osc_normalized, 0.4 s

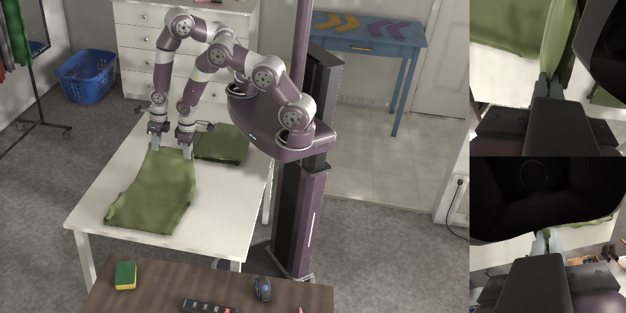R 420 -216 199, 13 2 -99, 64 76 10, 11. L 322 -131 185, 1 -1 -100, -64 -77 0, 8. Base. Camera 880 1254 1264, -39 -71 -59, -89 46 3

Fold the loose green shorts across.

[0.126, 0.150, 0.178, -0.004, 0.086, 0.001, 0.86, 0.116, 0.146, 0.171, 0.000, 0.000, 0.000, 0.89, 0.000, 0.000, 0.000]
